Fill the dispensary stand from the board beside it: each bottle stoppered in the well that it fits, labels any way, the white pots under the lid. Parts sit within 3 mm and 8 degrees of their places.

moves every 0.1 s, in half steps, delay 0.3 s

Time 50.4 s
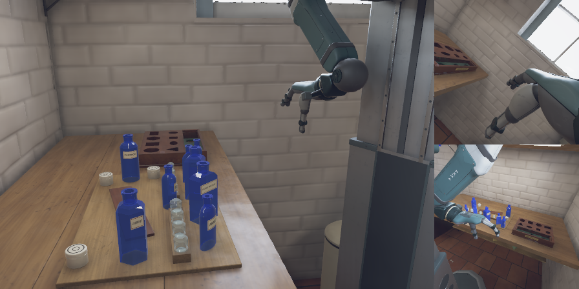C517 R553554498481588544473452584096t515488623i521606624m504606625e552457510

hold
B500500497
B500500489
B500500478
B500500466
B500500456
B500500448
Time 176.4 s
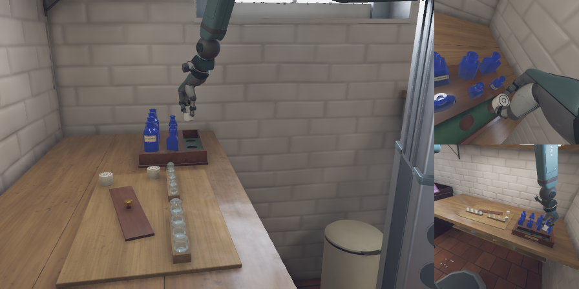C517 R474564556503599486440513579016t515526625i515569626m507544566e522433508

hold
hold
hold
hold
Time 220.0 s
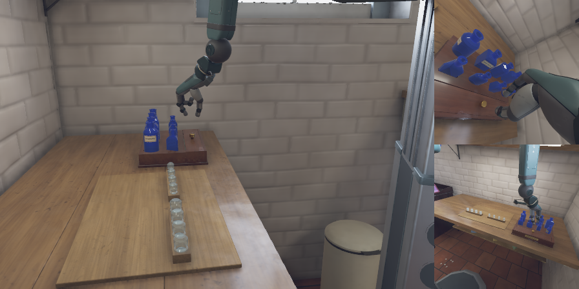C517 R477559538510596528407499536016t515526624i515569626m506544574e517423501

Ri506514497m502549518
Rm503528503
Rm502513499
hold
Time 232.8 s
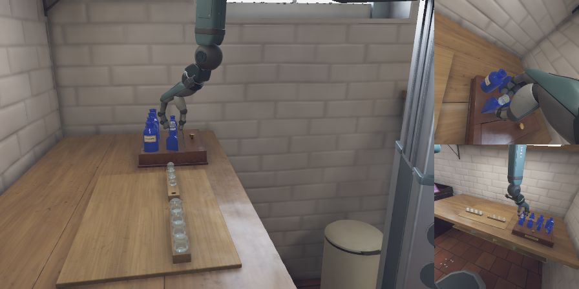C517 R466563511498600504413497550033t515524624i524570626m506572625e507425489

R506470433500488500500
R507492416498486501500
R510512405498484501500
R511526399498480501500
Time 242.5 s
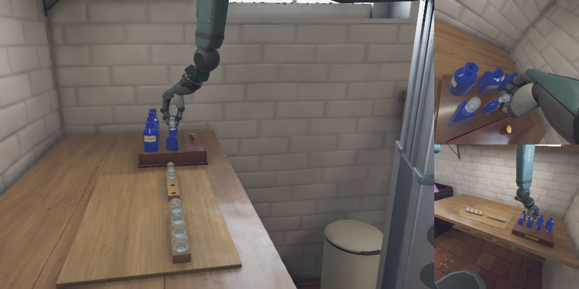C517 R463564528494600503421493561013t515535623i524562625m508562624e511429496

Rm499498500
Ri500499500
R500498500t500499501m499500500
R500490500i500501500m500501500
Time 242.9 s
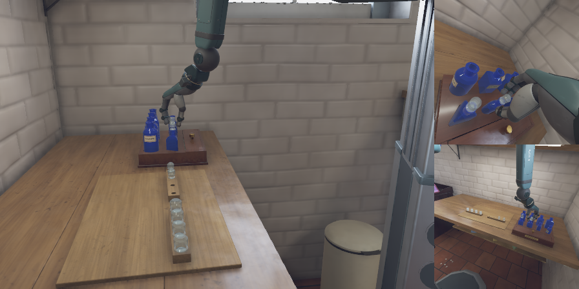C517 R463564527494600503421494561029t515525624i524569626m507569625e511429496

R501480497
R501464490500498500500
R502452477500496500500
R504450457500492500500
R504458439500490500500
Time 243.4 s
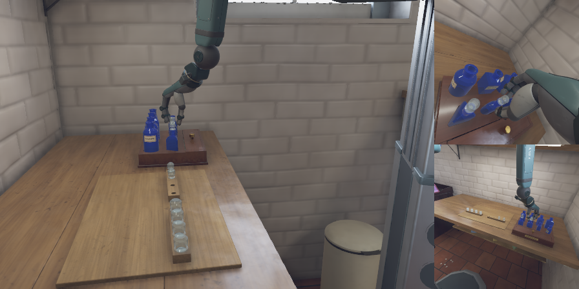C517 R464562527494600503421493561030t515524625i524569626m506569625e512427496

R507478423499486498500
R508498410499484498500
R509512403499482498500
R508520399499480498500
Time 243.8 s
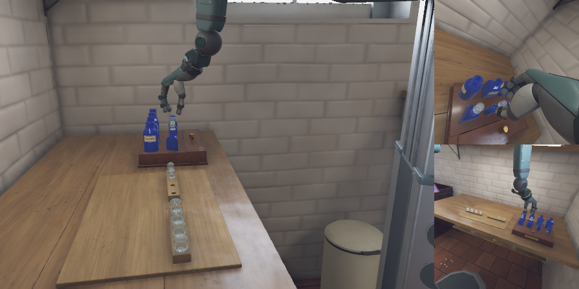C517 R464552519494600503418493557031t515524625i524570626m507569625e511416492

R509522396500480500500
R509524396500480500500
R508526399499478498500
R509530400499478498500
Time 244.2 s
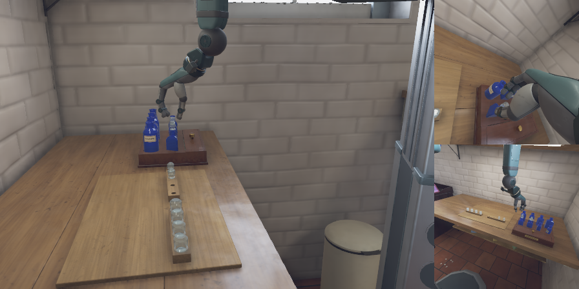C517 R467554499495600502411494546031t515524625i524570626m507569625e506415483

R508540410500480500500
R507550423500482500500
R504552441500486500500
R503550458500490500500
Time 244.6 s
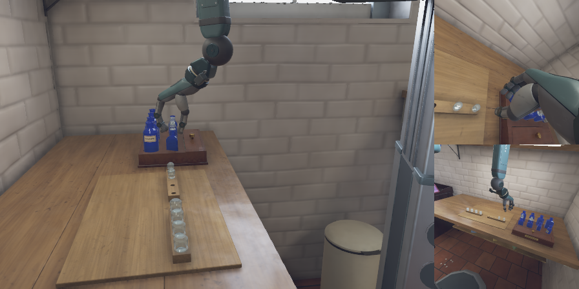C517 R469559477495600502405495531031t515524625i524570626m507569625e500420471

R501540476
R500526488
R500512496500500500500
hold
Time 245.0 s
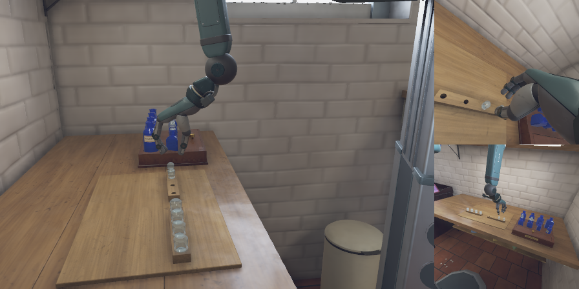C517 R470569466495600502402495522031t515524625i524570626m507569625e496431463

R499500498500500500500
hold
R500502500
R500518496
R499538491500498500500
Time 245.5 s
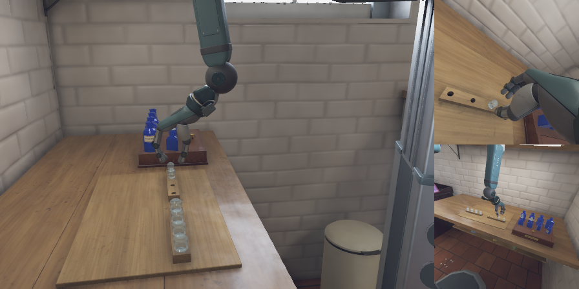C517 R470574463495600501402495520031t515524625i524570626m507569625e496435462

R498544492
R498538497
R500522500
R500508500
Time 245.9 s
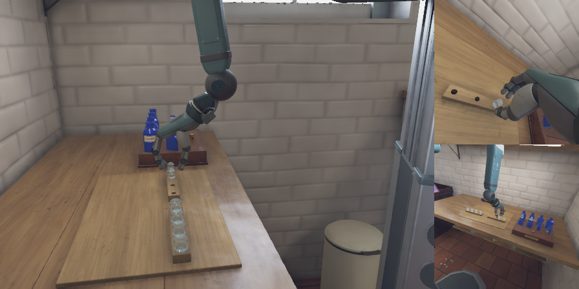C517 R470579462495600501402495519031t515524625i524570626m507569625e495439461

hold
hold
Rt500507500i500494500m500495500
hold
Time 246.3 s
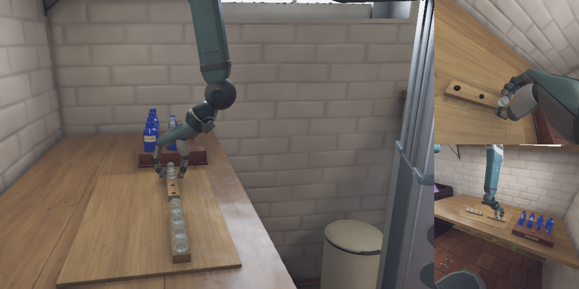C517 R469583462495600501402495519031t515524625i524570626m507569625e496444461

Rt500507499i500494499m500495500
Rt500506499i500494499m500495500
Rt500505500i500495500m500495500
Rm500495500
Rt500498500i499496500m500499500
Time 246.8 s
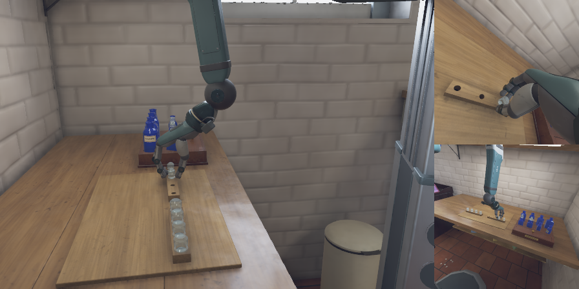C517 R470583462495600501402495519020t515530625i524565626m507565625e496444461

Rt500503499i499499500m500499500
Rt501507498i499498499m500497499
Rt501512497i499497499m499496498
Rt501509498
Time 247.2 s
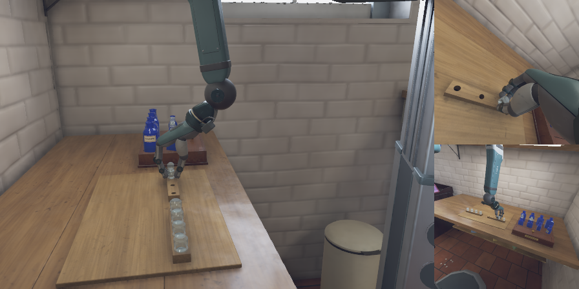C517 R469583462495600501402495519013t515533625i524560626m507561626e496444461

hold
hold
R501490502
R499478503
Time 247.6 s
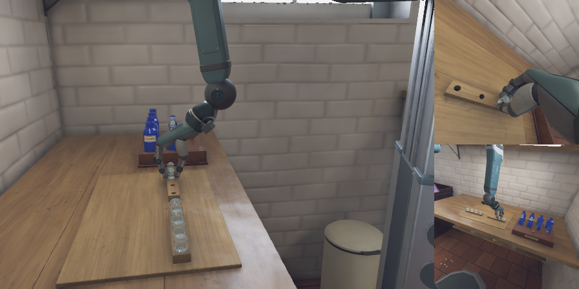C517 R470583462495600501402495519011t515534624i524560625m506561625e496444461

R496460512500502500500
R492444521500506500500
R486434539500508500500
R480434555500512500500
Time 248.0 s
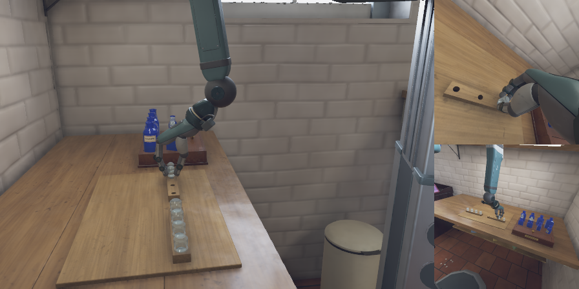C517 R470581462495600501402495519011t515534625i523560626m506561625e496442461

R476438571500516500500
R473444582500516500500
R472450588500516500500t499507498
R472454592500518500500
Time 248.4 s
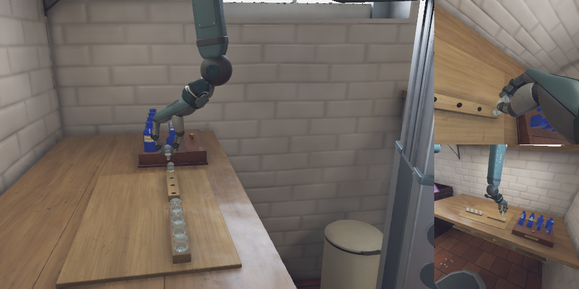C517 R466568470495600501403495525011t515534625i523560626m506561625e497428466

R474456596500518500500
R478460598500516500500
R482462600502516499500
R486466600500516500500
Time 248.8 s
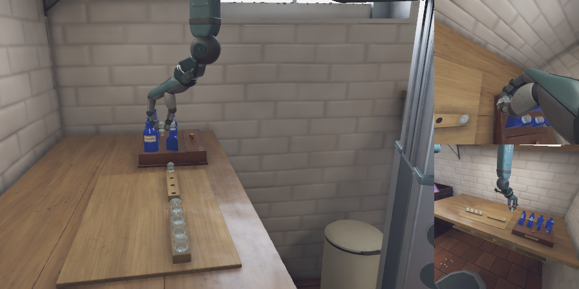C517 R460557488495600502407495537011t514534624i523560626m506561625e502418476

R495470602500518500500t501508498
R500476603500518500500
R509488602500518500500i500496498m500495498
R515502601500516500500
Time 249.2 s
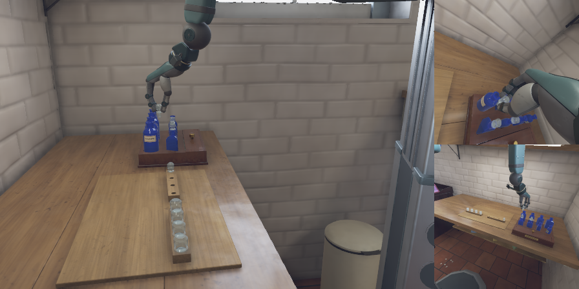C517 R456549506496600502412495547011t514534624i523559626m506561625e507413485

R519520592502516499500t500509497
R520534579501514502500i499496499
R518546559501510502500t501510497m500494498
R512548542502506499500
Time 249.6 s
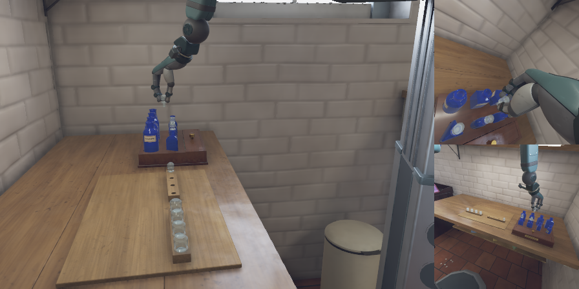C517 R457546530496600502420496560011t514534625i524559625m506561625e513414494

R507540524i499495499
R505526511501502502500
hold
hold
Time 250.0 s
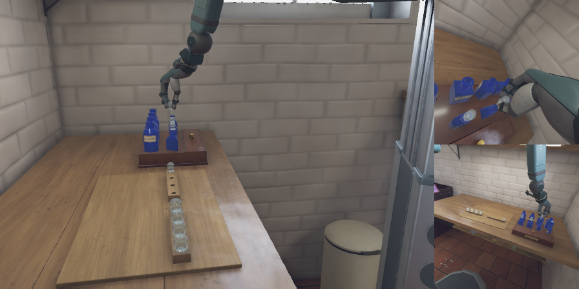C517 R460555544497600503425496566010t514535624i524559625m506561625e516424500

hold
hold
R500506500t501515495i499493497m500492496
R500512500t502518494i498491497m500490496
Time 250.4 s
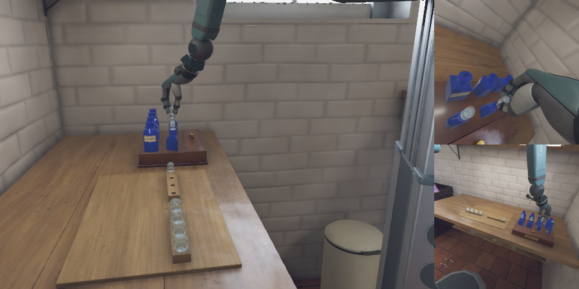C517 R461558545496600503426495567010t514535624i524559625m506561625e516428501

R500514500t502519493
R498512501i498492497
R500514500
R502516499
R502512499
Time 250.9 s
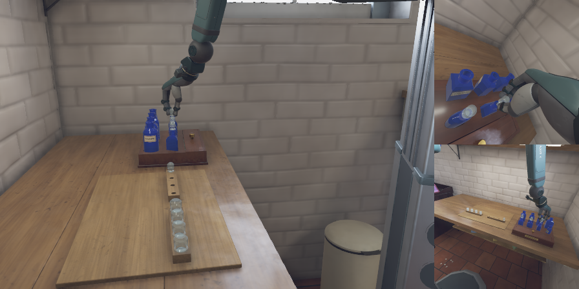C517 R461560545496600503426495567009t514535624i524558625m507560625e516430501

Ri498491497m499489495
hold
hold
R502516499t504528488i497486494m499484492
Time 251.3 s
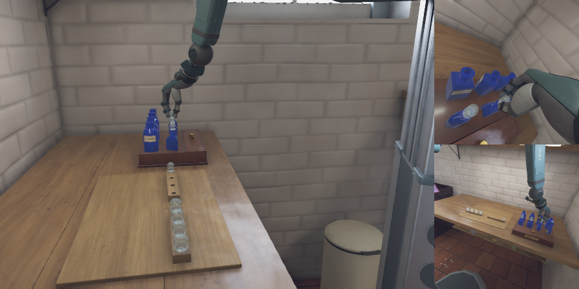C517 R461562545496600504426494567008t514536624i524558625m507561626e516432501

R502528499t506537481i496481491m499480489
R502534499t506536480m499480489
R502534496
R502532496t507537480m500481491
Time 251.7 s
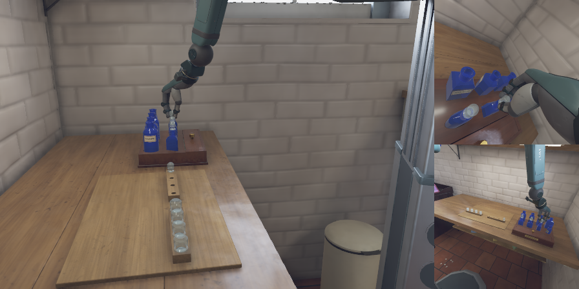C517 R461563545496600504426494567007t514537624i524558625m506560625e515433501

hold
R502532496
hold
Rt504529486i499486494m497485493
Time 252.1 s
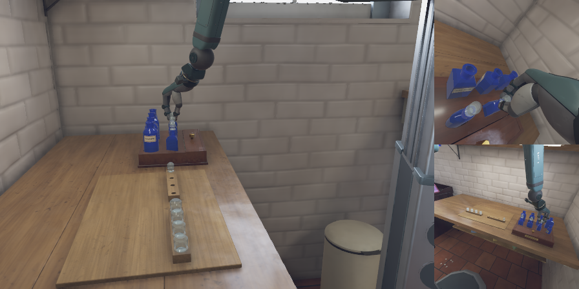C517 R461564545495600505426493566006t515537623i521557624m507560624e515435501

R501526494t501511496i500495498m499495498
R501518494t500499500i500501500m500501500
R502510496t500496500i499503500m501503500
R502504499t500495500i499505500m501505500
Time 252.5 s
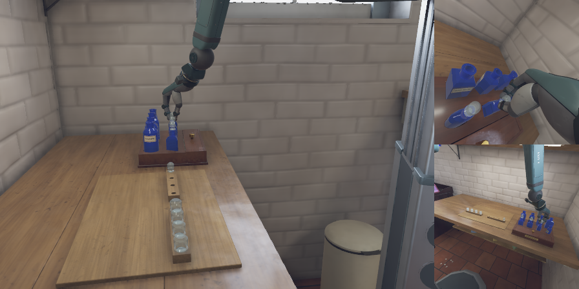C517 R461564545495600505426493566007t515537623i522557624m508560624e516435502

R502502499499500498500t500489501i500511501m500509501
Rt501489501i501512501m499509501
Rt501493501i502507501m498503501
Rt500498500i501501500
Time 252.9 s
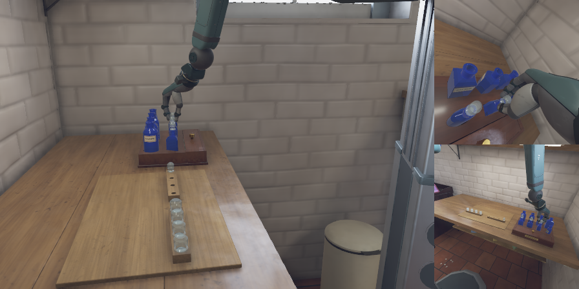C517 R461565545496600503426495567016t515532623i522561624m508564624e515434501

Rt500501500i501498500m499498500
hold
R499498498t500500501
R499490498t500499500
R499480498i500501500
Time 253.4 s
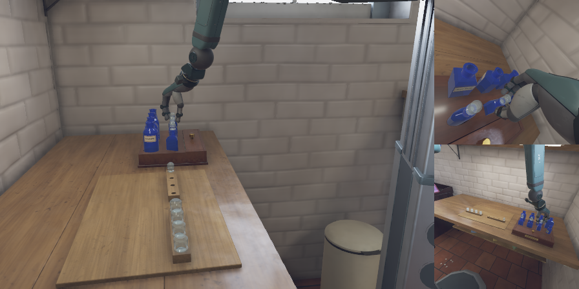C517 R461565545496600503425495566030t515525624i524569625m506569625e515434501

R501460494
R502444485500498500500
R503436467500496500500
R506440452500494500500
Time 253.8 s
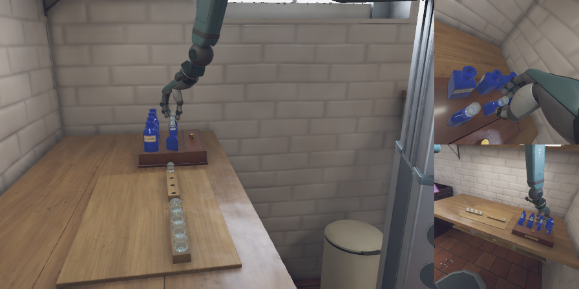C517 R461562544496600503425495566030t515524624i524569625m506569625e515432501

R506458433499490498500
R506480419499488498500
R509500408500486500500
R509516403500486500500
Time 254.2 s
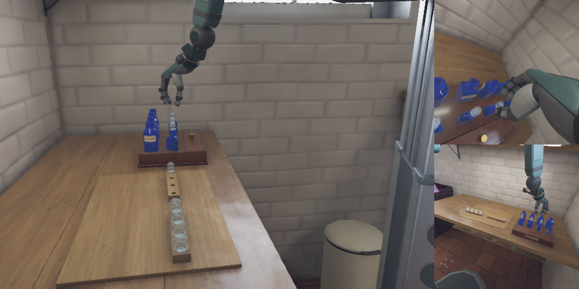C517 R462548536496600503423494564030t515524624i524570625m506569625e515418498

R509524400500484500500
R509528400500484500500m500501500
R508530399499482498500
R506530400499482498500
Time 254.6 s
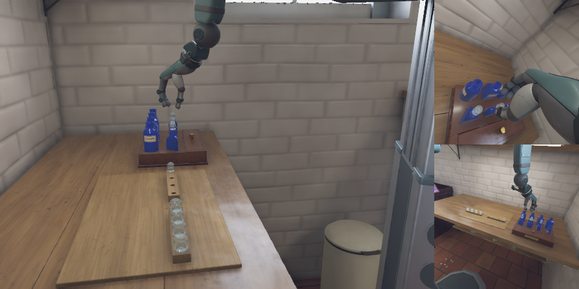C517 R464549517496600503417494555030t515524624i524570625m506569625e512413491

R508532401500482500500
R508536406500482500500
R507546416500482500500
R506554426498486501500
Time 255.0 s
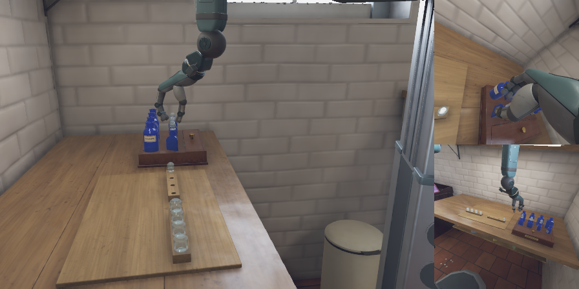C517 R466555496496600503410495543031t515524624i524570625m506570625e505416482

R505558443498490501500
R502554461500492500500
R501540478
R501526490500498500500
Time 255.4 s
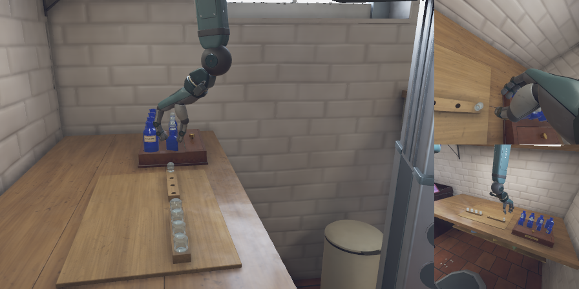C517 R468566479495600502406495532031t515524624i524570625m506570625e499425473

hold
hold
hold
R500500500
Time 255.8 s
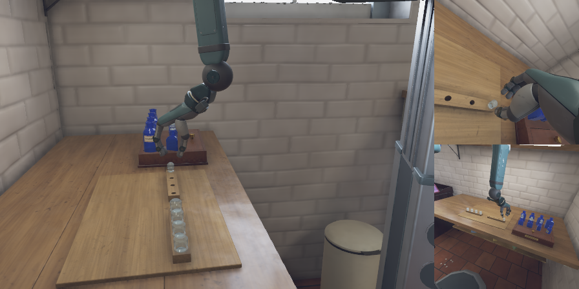C517 R468573475495600502405495529031t515524624i524570625m506570625e498434470

R499504498
R498520497
R496538493500498500500
R499544494
R498538497
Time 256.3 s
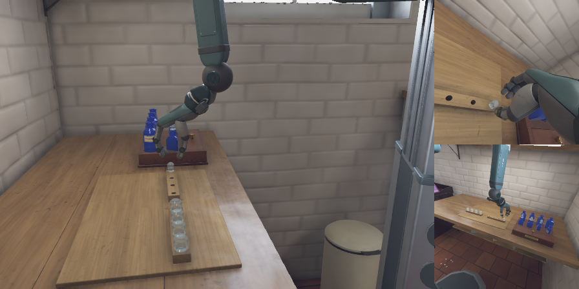C517 R468574475495600502404495529031t515524624i524570625m506570625e498435470

R499522498
R500508500
hold
hold
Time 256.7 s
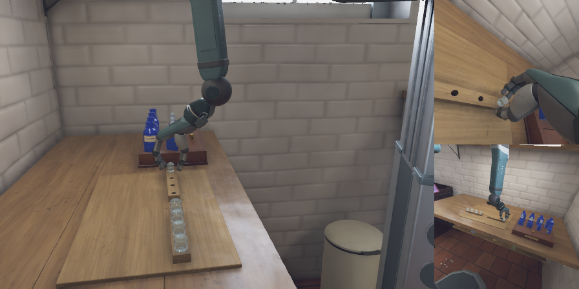C517 R468583473495600501404495528031t515524624i524570625m506570625e498443469

Rt500505500i500495500m500495500
hold
Ri500495500m500495500
Rt500504500i500495500m500495500
Rt500504500i500495500m500495500
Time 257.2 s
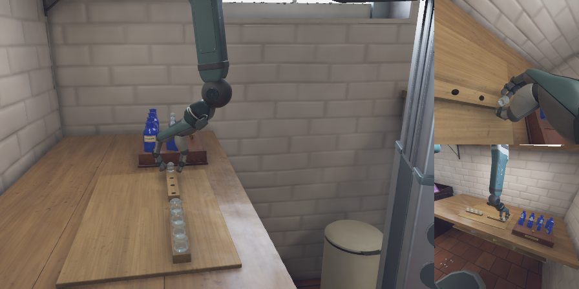C517 R468583474495600501404495528029t515525624i524569625m506569625e498444469

Ri500495500m500495500
Rt500504500i500495500m500495500
Rt500504500i500495500m500495500
Rt500499500i500494500m500499500
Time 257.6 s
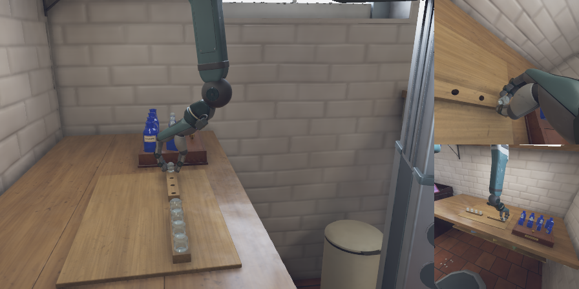C517 R468583474495600501404495528017t515530624i524562625m506562625e498444469

Rt500504499i499498499m500498499
R500500500t500508497i499498498m500497497
Rt501512496i499497498m500495497
Rt501511497
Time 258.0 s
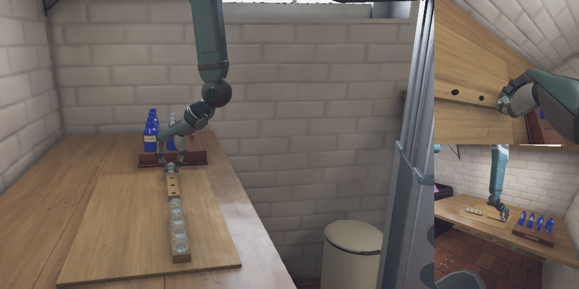C517 R468583474495600501404495528012t515532625i524558626m506558626e498444469

Ri499495499
hold
hold
hold
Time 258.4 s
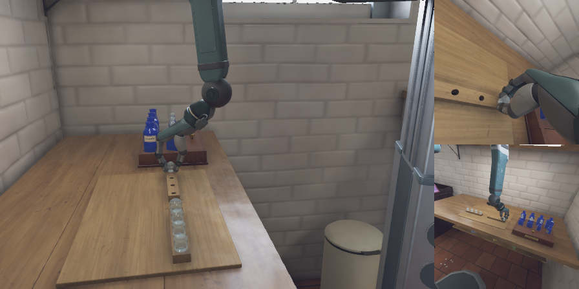C517 R468583474495600501404495528009t515534624i524558625m507558625e498444469

R500490500
R500478500
R500456500
R498434504
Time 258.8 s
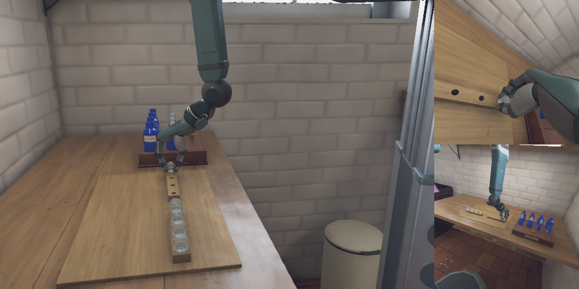C517 R468583474495600501404495528009t515533624i524557626m507558625e498444469

R499418510500502500500
R499410517500504500500
R497412533499508498500
R494420548499510498500
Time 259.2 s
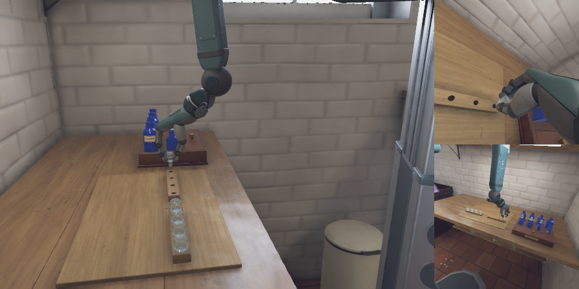C517 R467574474495600502404495528009t515533624i524557626m507558625e497435469

R493436568500514500500
R490454583500518500500
R490474595500520500500
R490486602500520500500
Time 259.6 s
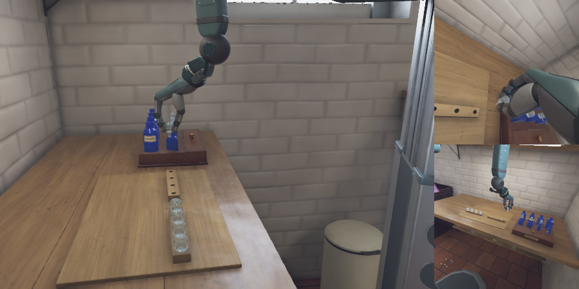C517 R467556480495600502406495533009t515533624i524557626m507558625e501416472

R492494606502518499500
R491498607502518499500
R491500607500518500500
R491500607500518500500
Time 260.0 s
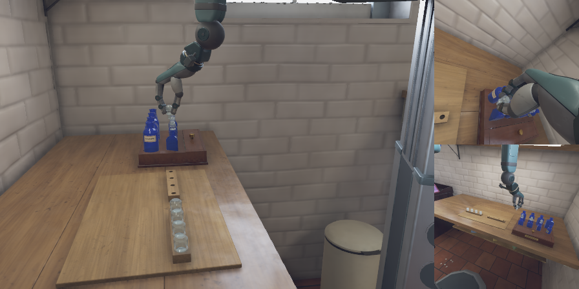C517 R464549500495600502412495546009t515533624i524557626m507558625e507411482

R492502606500516500500
R493502607503514501500
R492502606503514501500
R491502604500514500500
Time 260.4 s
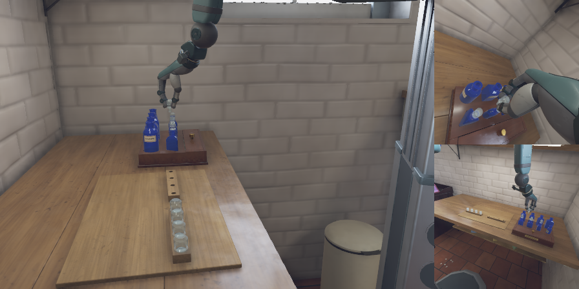C517 R462549522496600502419496558009t515533624i524557626m507558625e512413492

R492512599500512500500
R494520590501510502500
R495530571501508502500
R496534551501506502500
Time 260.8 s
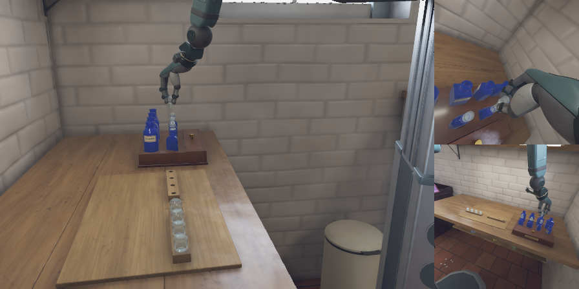C517 R460549545497600503425496566009t515533624i524557626m507558625e516420500

R499530529
R499520514
R501510506
R501504502500500500500
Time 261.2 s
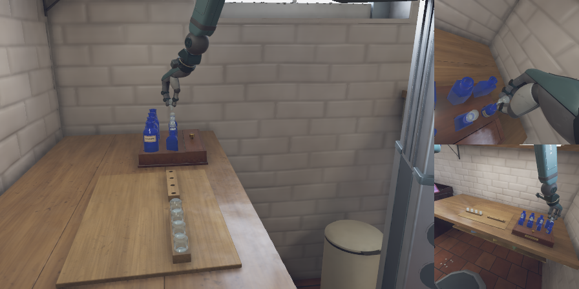C517 R458555561497600503430495571009t515533624i524557626m507558625e519432505

hold
Rt502509497i499495498m499496499
Rt502511497i499494498m499495499
R500502500t502517494i498491496m499492497
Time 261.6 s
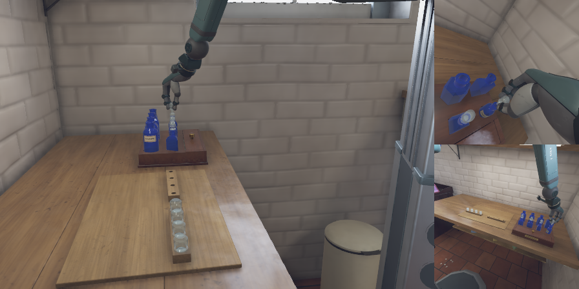C517 R458558563497600503430495571009t515533624i524557626m507558625e519436506

R500506500t502518494
R502506499t502518494i498490496m500491496
R501506497
R500510500
